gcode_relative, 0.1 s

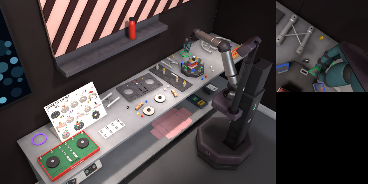R 637 -56 175, -20 2 -98, 98 -8 -20, 1, tips 16 38 125, 24 55 125, 7 53 125, -10 43 56, -22 42 51. Base. Camera -693 1713 1588, 57 -48 -67, -65 -76 -1

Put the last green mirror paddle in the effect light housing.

G91 G1 X0.4 Y0.9 Z-9.4 A0.0 B0.0 C0.0 S0.0
M100 (index) 0.2 0.9 0.1
